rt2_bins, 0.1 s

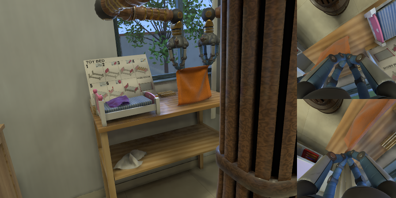R 612 -313 1001, -1 1 -100, 98 -20 -1, 0, tips 0 -6 176, 12 -1 180, -1 12 178, -11 2 177. L 618 -97 1001, -1 0 -100, -23 97 0, 1, tips 0 7 179, 9 -3 180, 0 -14 178, -12 0 179. Base. Camera -445 514 1144, 90 -34 -26, -37 -92 -8

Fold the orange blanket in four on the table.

0 134 128 123 128 128 128 255 128 128 128 128 128 128 128 128 128 128 128 128 135 128 123 129 127 128 255 128 128 128 128 128 128 128 128 128 128 128 128 128 128 128
